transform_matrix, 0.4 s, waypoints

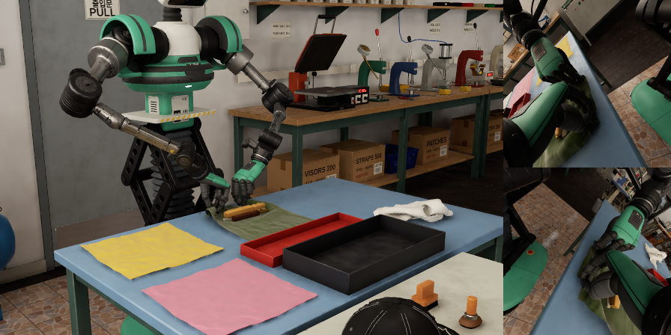R 313 -137 14, -1 1 -100, 14 99 1, 0, tips 15 42 122, 23 55 124, 7 55 124, -10 43 56, -22 42 51. L 331 -22 13, 0 -1 -100, 12 99 -1, 0, tips 16 -43 122, 23 -55 124, 6 -55 123, -10 -43 56, -22 -41 51. Base. Camera 1519 -1347 555, -64 73 -23, 76 65 -1
right matrix: -0.990 0.141 -0.011 0.313 0.141 0.990 0.013 -0.137 0.013 0.011 -1.000 0.014; gripper: 0.000; thumb: 0.015 0.042 0.122; index: 0.023 0.055 0.124; middle: 0.007 0.055 0.124; ring: -0.010 0.043 0.056; little: -0.022 0.042 0.051
left matrix: -0.992 0.124 0.004 0.331 0.124 0.992 -0.014 -0.022 -0.006 -0.014 -1.000 0.013; gripper: 0.000; thumb: 0.016 -0.043 0.122; index: 0.023 -0.055 0.124; middle: 0.006 -0.055 0.123; ring: -0.010 -0.043 0.056; little: -0.022 -0.041 0.051
base: 0.000 0.000 0.000

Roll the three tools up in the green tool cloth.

right matrix: -0.990 0.142 -0.005 0.318 0.142 0.990 0.006 -0.139 0.006 0.005 -1.000 0.025; thumb: 0.016 0.052 0.118; index: 0.022 0.049 0.123; middle: 0.006 0.051 0.123; little: -0.021 0.041 0.052
left matrix: -0.993 0.117 -0.001 0.337 0.117 0.993 -0.008 -0.023 0.000 -0.008 -1.000 0.025; thumb: 0.017 -0.050 0.119; index: 0.023 -0.050 0.123; middle: 0.006 -0.051 0.122; little: -0.021 -0.041 0.051
